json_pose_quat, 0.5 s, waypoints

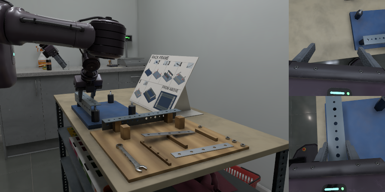R 400 135 86, 0 57 -82, 100 0 0, 42. L 358 433 217, 56 -11 -82, -20 -98 0, 110. Base. Camera 162 -903 309, 45 87 -20, 89 -46 -1
{"right": {"position": [0.400, 0.135, 0.086], "rotation": [0.211, -0.676, -0.674, -0.211], "gripper": 0.042}, "left": {"position": [0.358, 0.433, 0.217], "rotation": [0.030, 0.949, -0.093, 0.298], "gripper": 0.110}, "base": [0.000, 0.000, 0.000]}

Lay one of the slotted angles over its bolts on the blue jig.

{"right": {"position": [0.399, 0.134, 0.077], "rotation": [0.212, -0.676, -0.673, -0.211], "gripper": 0.032}}
